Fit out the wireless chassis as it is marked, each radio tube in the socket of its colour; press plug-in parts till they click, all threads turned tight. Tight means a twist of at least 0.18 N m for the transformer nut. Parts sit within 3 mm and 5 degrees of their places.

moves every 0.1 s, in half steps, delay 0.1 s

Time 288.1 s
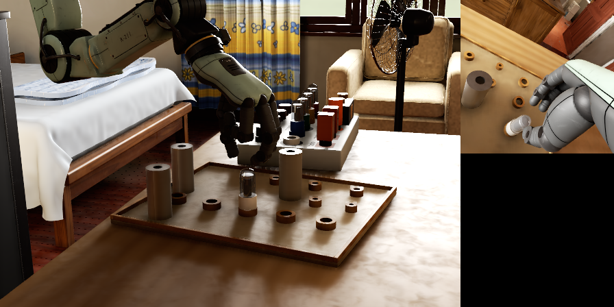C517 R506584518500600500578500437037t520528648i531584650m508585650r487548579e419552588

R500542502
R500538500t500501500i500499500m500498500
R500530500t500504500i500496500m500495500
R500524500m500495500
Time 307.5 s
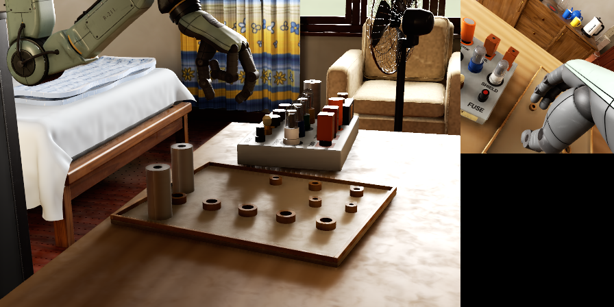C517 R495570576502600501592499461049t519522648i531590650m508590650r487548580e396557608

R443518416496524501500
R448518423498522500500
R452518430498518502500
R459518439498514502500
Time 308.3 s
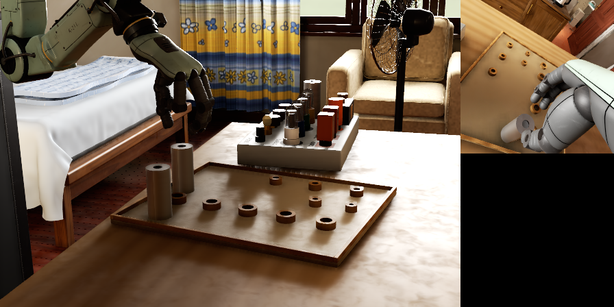C517 R477578550501600500581499441049t519522648i531590650m508590650r487548580e389556614

hold
R500500500
hold
R500502500
R500514502500500502500
R500528502
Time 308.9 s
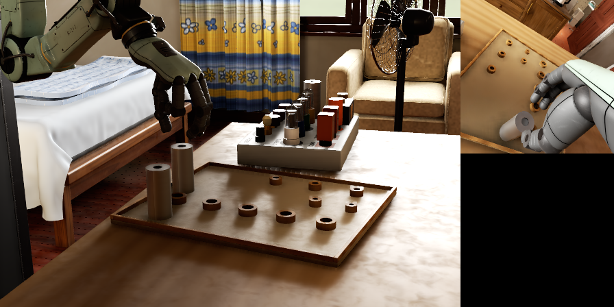C517 R477580549501600500581499441049t519522648i531590650m508590650r487548580e389556614

R500538500
R500542500t500501500i500498500m500498500
R500536500t500505500i500495500m500495500
R500528500m500495500
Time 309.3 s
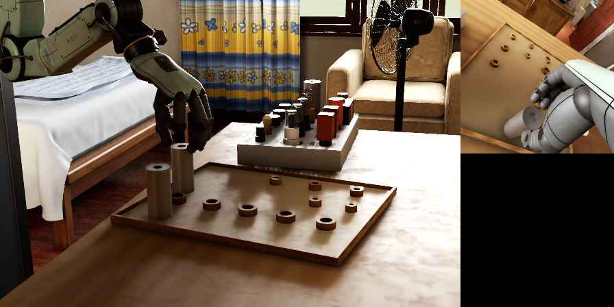C517 R477587549500600500581500441049t519522648i531590650m508590650r487548580e387556616

R500516500t500504500i500495500m500495500
Rt500503500i500495500m500495500
Rt500503500i500495500m500495500
Rt500499500i500495500m500495500
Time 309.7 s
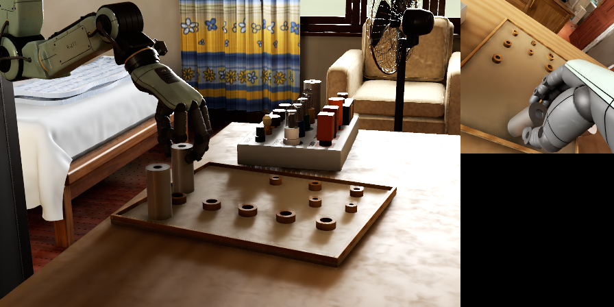C517 R477591549500600500581500441037t519527649i531583650m508583650r487548580e386556617

Rt500503500i500499500m500499500
Rt501511498i499497499m500496498r500500498
R500496502t502519496i499494498m500494497r500500496
R505484505t502520496i499492498m499492497
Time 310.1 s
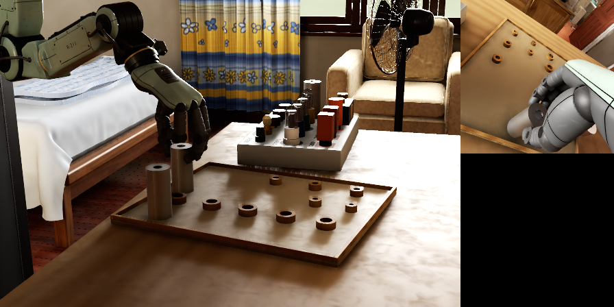C517 R477591549500600500581500441035t519528649i531581650m508581650r487548579e386556617

R512472510t501519496i499490498m499490497r500500496
R527466521500496500500r500500497
R541462533500490500500r500500497
R553456543500486500500r500501497
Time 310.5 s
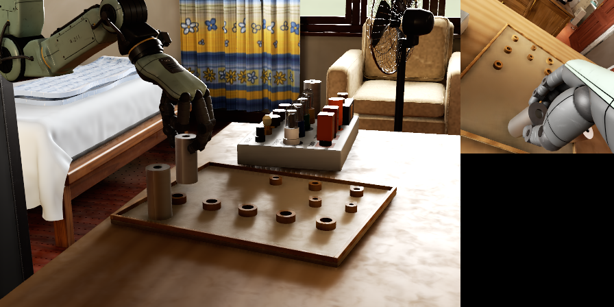C517 R480586552500600500582500442032t519529649i531581650m508581650r487548574e387556615

R561454551500482502500
R566452554500480500500r500501497
R568452554502480500500
R568452556502478500500r500501497
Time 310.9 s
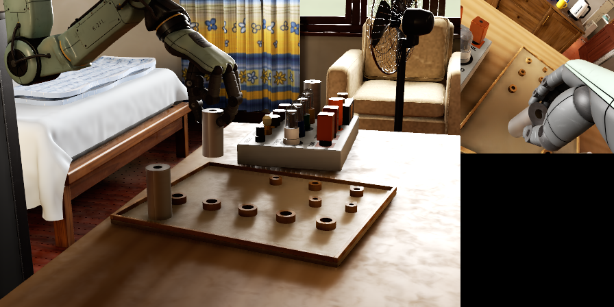C517 R493576563499600499588500453032t519529649i531581650m508581650r487550571e396557608

R568452556502478500500
R568454556502480500500
R568456556502480500500r500501499
R568460556502478500500
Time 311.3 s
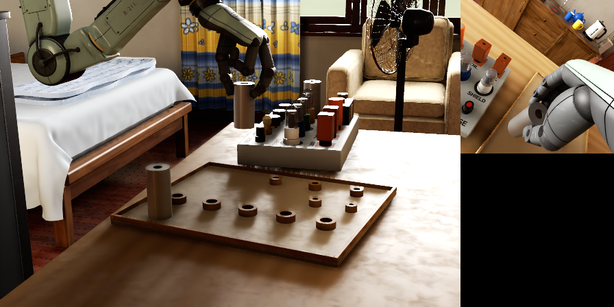C517 R508566575499600499595500468032t519529649i531581650m508581650r487550568e411556603

R566464554502478498500
R559470552502482498500
R552476545500484500500
R546490538500488500500
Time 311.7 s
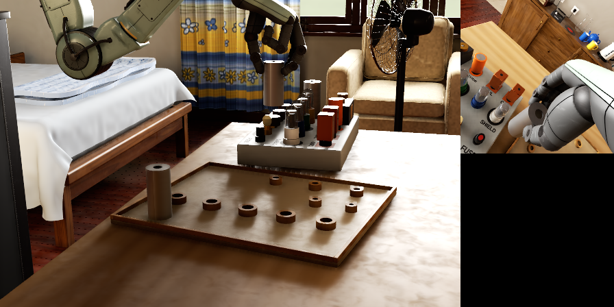C517 R523558587500600500599500483032t519529649i531581650m508581650r487551567e425552602

R536502530502492498500
R522514518
R507520507
R500514500
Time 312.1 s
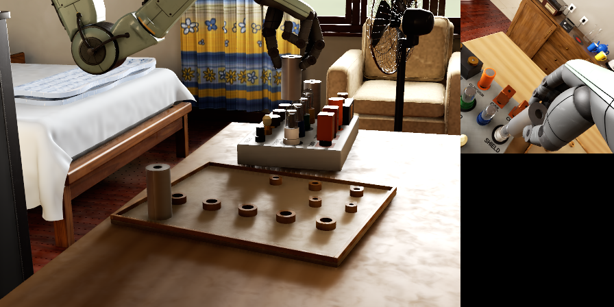C517 R531558594500600500599500490032t519529649i531581650m508581650r487551567e431550603

R498506500500500500500
hold
R500500500
R500500500
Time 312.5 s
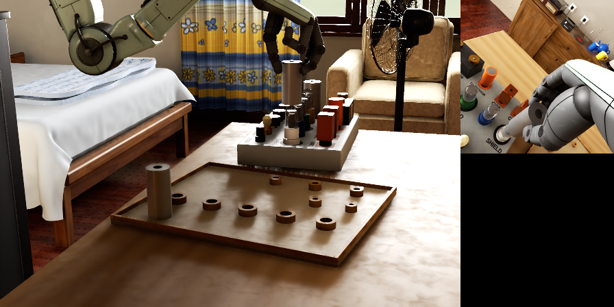C517 R531560594500600500599500490032t519529649i531581650m508581650r487551567e430551603

R500512500502500500500
R500526500504500499500
R498536498
R500540498
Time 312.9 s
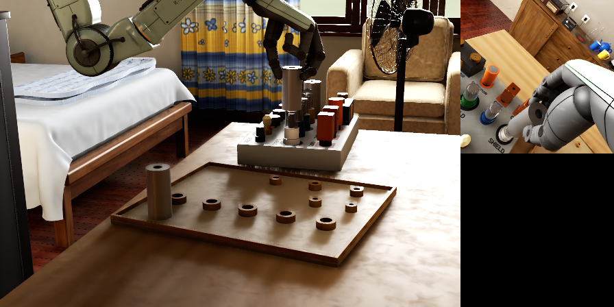C517 R531564594500600501599500490032t519529649i531581650m508581650r487551567e429551603

R500544500
R498544500
R500540500
R500538500
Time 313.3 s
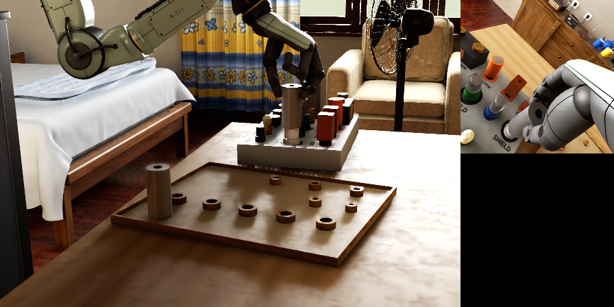C517 R531573594500600501599500490032t519529649i531581650m508581650r487551567e424553604

R500530500
R500522500
R500512500
hold
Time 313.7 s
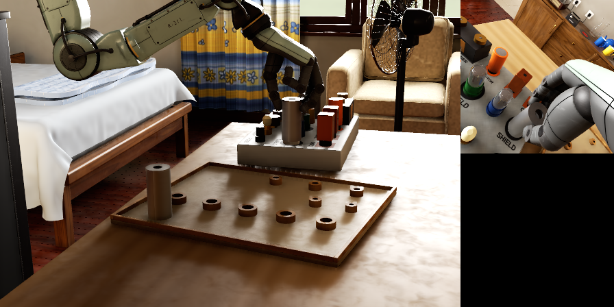C517 R531580594500600501599500490032t519529649i531581650m508580650r487551567e421554604

hold
R498506500
R498514500
R500512500
hold
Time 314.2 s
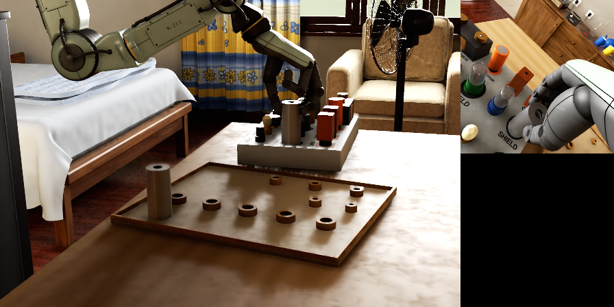C517 R531581594500600501599500490032t519529649i531581650m508580650r487551567e420554604

hold
Rt500510498i499495499m500495499
R500502500t500499500i500499500m500499500
R500500500i500501500m500501500
hold
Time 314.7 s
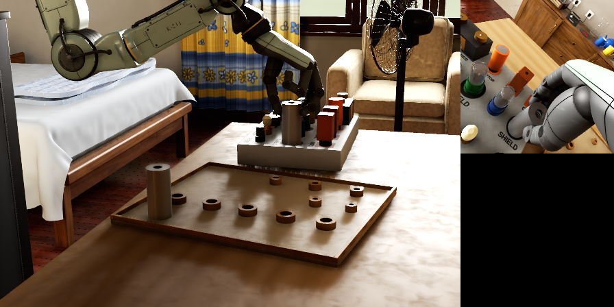C517 R531581594500600501599500490034t519528649i531581650m508581650r487551567e421554604

R500498500t500501500i500501500m500501500
R500494500t500499500i500502500m500501500
R500480500t500496500i500506500m500506500r500500501
R497464496t501493500i500508500m500508500r500498506
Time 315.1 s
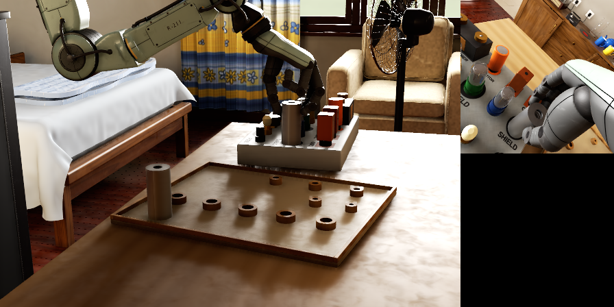C517 R531580594500600501599500490038t519526649i531583650m508583650r487551567e421554604

R489452486500502500500t500496500i500505500r500497508
R476450470500504500500t500501500i500500499m500500499r500497508
R459458449500512500500t500501500i500501500m500501500r500499506
R446472431500520502500i500501500r500500504
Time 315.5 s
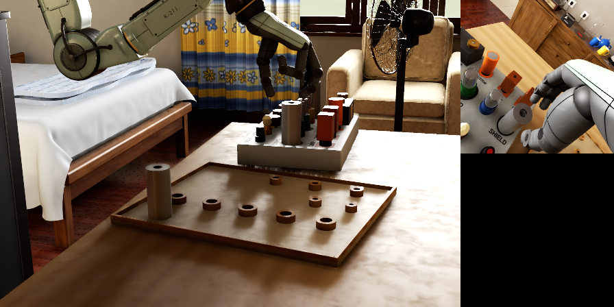C517 R527570589501600501599499487047t519523649i531588650m508589650r487548576e422553603

R438486425500524502500
R437496421498526502500
R437502419498526502500r500500501
R437506419498526500500
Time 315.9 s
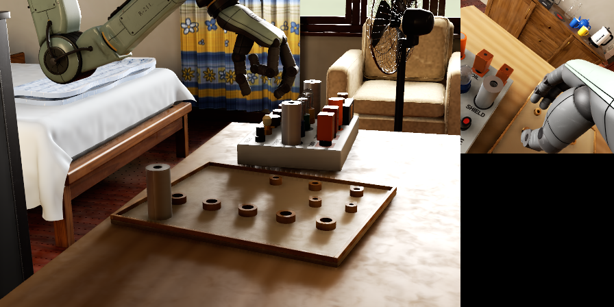C517 R513567572501600501595500469049t519523649i531590650m508590650r487548579e415555602

R435510419498526500500
R435512419498524502500
R437512421498524502500
R437514421498526502500
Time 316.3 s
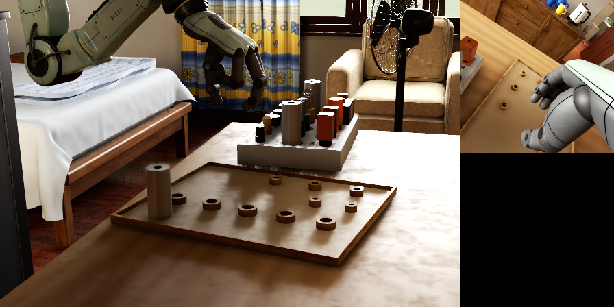C517 R499569554501600501587500451049t519523649i531590650m508590650r487548580e407556602

R437514421498526500500
R437514419498526500500
R437516421498524502500
R440516424498524502500
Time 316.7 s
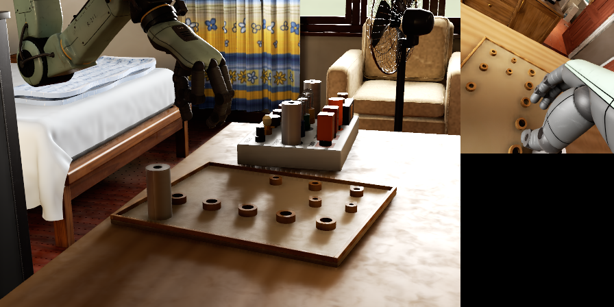C517 R485572537501600501576500435049t519523649i531590650m508590650r487548580e403556603

R445516429498522500500
R451516438498520500500
R459516449498516502500
R470514459498510502500
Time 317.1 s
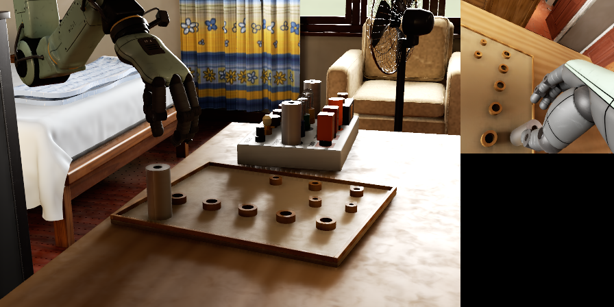C517 R473575522501600501565500424049t519523649i531590650m508590650r487548580e401557602

R480518473
R489520486
R495514495
hold
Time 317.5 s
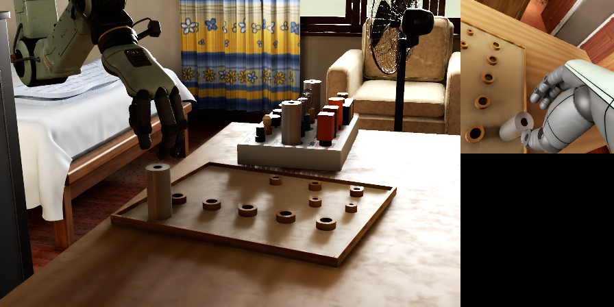C517 R469579517500600501563500422049t519523649i531590650m508590650r487548580e401557601

hold
hold
R502514500
R502530502
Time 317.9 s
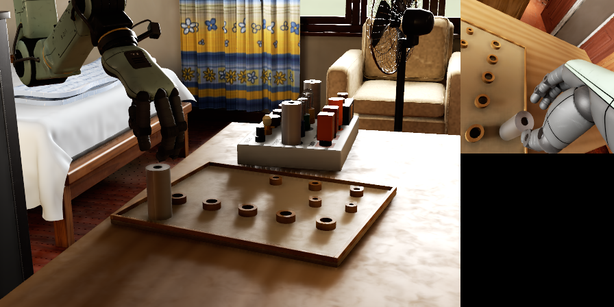C517 R469580517500600500563500422049t519523649i531590650m508590650r487548580e401557602

R502538502
R500542502t500502500i500498500m500498500
R500538502t500506500i500495500m500494500
R500528500i500495500
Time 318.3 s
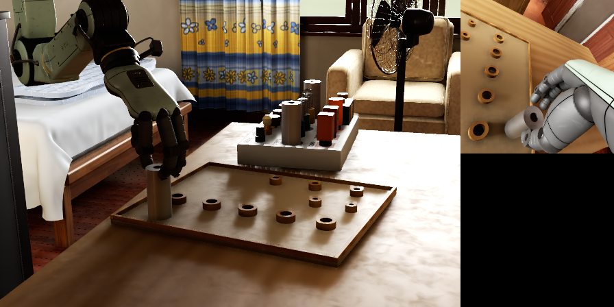C517 R469589517500600500563501422046t519524649i531589650m508589650r487548580e399557604

R500514500t500505500i500495500m500494500
R500504500498502498500t500505500i500495500m500494500
Rt500501500i500495500m500494500
R500500500500500500500i500499500m500499500
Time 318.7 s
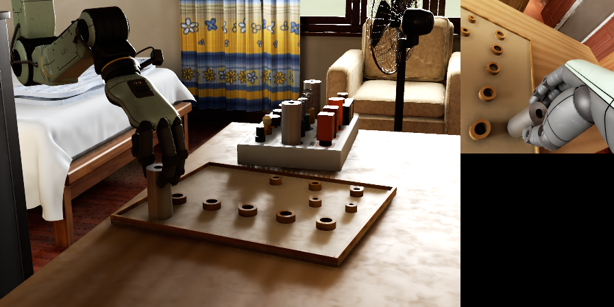C517 R469591517500600499562499422035t520528649i531583650m508582651r487548580e398557605

R500500500t501509498i499497499m500497498r500500499
Rt501518496i499495498m500494497r500500496
R500496502t502522495i499491498m500491497
R504484507t501520495m500491497r500500496
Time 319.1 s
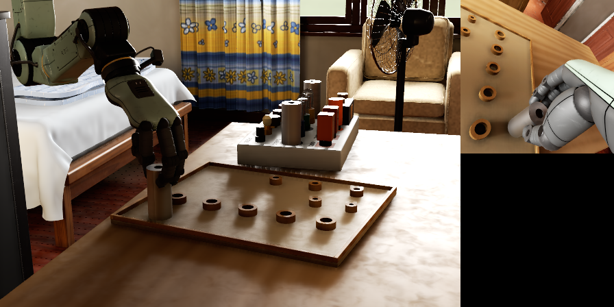C517 R469591517500600500562500422033t520530649i531582650m508582650r487548577e398557605

R509470516500498500500i499490498m500490497r500500497
R523464534500494500500r500500497
R535462552500490500500r500501497
R544462569500484500500
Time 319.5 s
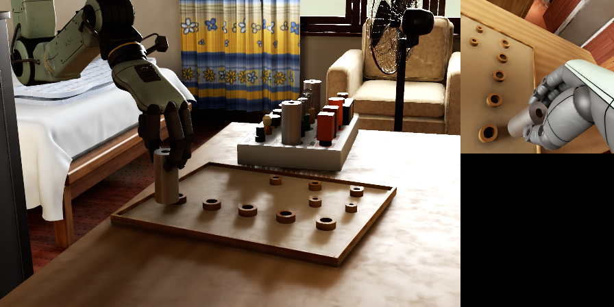C517 R473585523500600499565499424032t519530649i531582650m508582650r487548573e398557605

R552462579502480500500r500501497
R555464583502480500500
R555464583502480500500t502519495r500501497
R555464585502480500500
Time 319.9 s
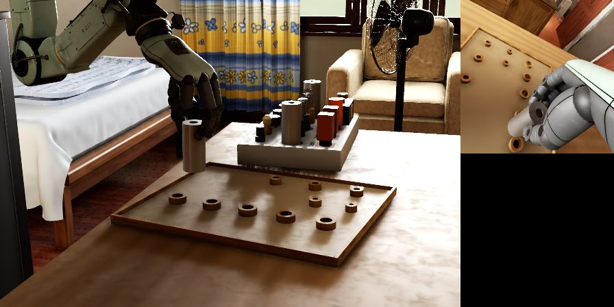C517 R485576540500600499575499434032t519530649i531582650m508582650r487550570e399557606

R557466584502478500500
R557468584502478500500r500502499
R558466586502478500500
R556466587502478500500
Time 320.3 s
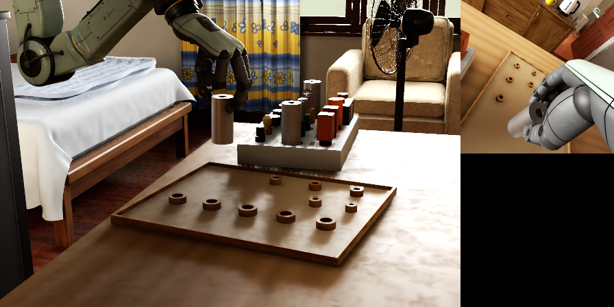C517 R497569559500600499584500446032t520530649i531582650m508582650r487551567e403557605

R557468584502478500500
R558470586502478500500
R558470586502478500500
R558470586502478500500
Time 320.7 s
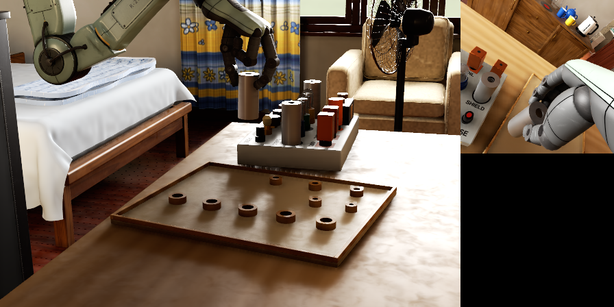C517 R510562578500600499592500461032t520530649i531582650m508582650r487552567e412556604

R558472586502480500500
R558474586502480498500
R558476586502478498500
R558478586502478500500
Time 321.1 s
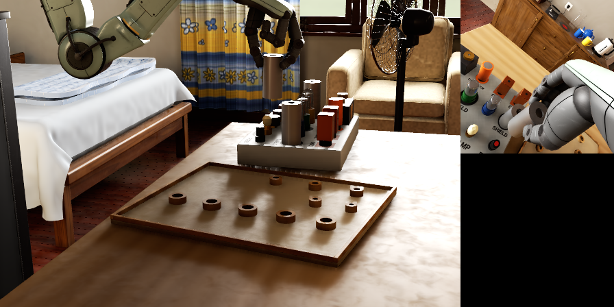C517 R523556598500600499597499476032t520530649i531582650m508582650r487552567e424553606

R556482587502478500500
R552492579502480500500
R546500570502482498500
R538512556502488498500
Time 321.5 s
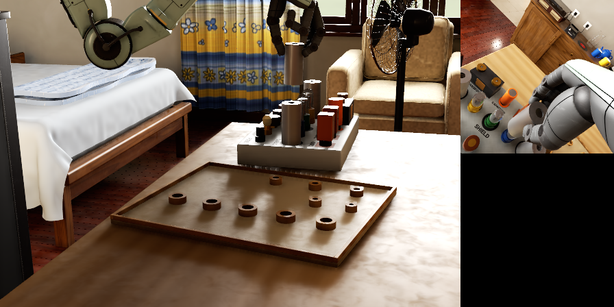C517 R535553616500600500600500492032t520530649i531582650m508582650r487552567e435549610

R527522542502494500500
R514528522
R507528507
R502518500500500498500
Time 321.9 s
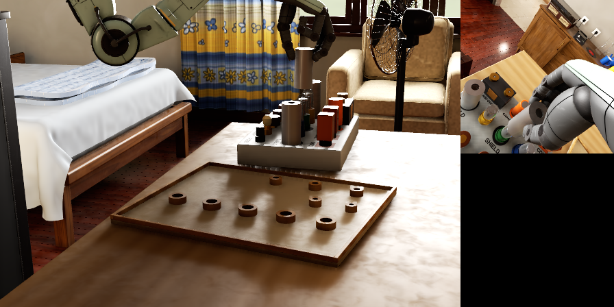C517 R540558624500600500600500496032t520530649i531582650m508582650r487552567e438548613

hold
hold
hold
R498512500502500498500
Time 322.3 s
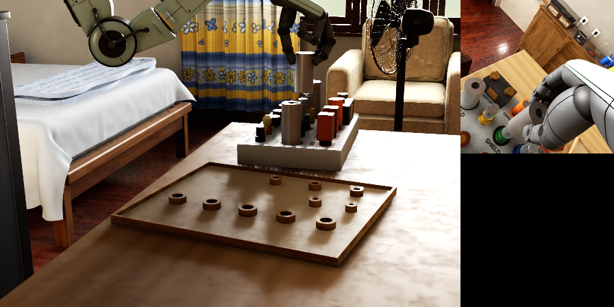C517 R540560624500600500600500496032t520530649i531582650m508582650r487552567e437548613

R494526499
R494536499502500498500
R498540500
R500544500
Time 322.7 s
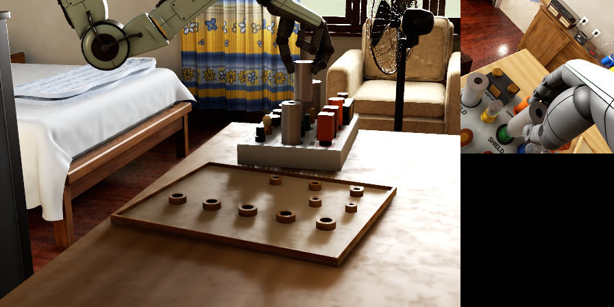C517 R539566624502600501600498496032t520530649i531582650m508582650r487552567e433550612

R502544500
R500542500
R498540498
R500530498
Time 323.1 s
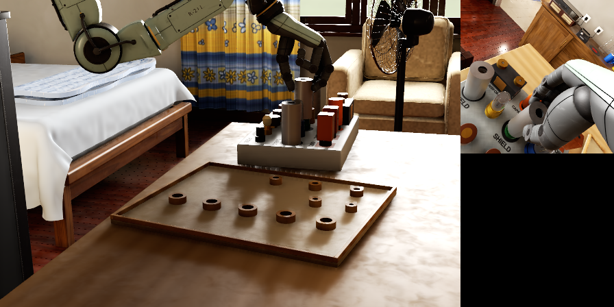C517 R539576624502600501600498496032t520530649i531582650m508582650r487552567e429551612

R500522500
hold
hold
R500500500
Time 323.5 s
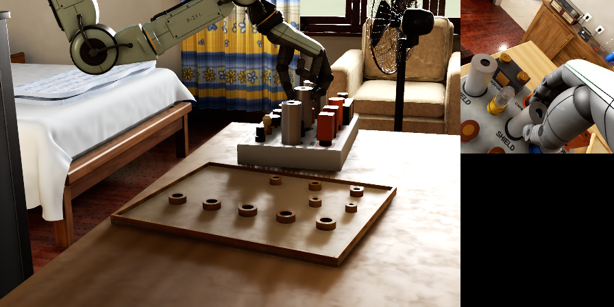C517 R539580624502600501600498496032t520530649i531582650m508582650r487552567e427552611

hold
hold
R500508500
R500514500
R500510500
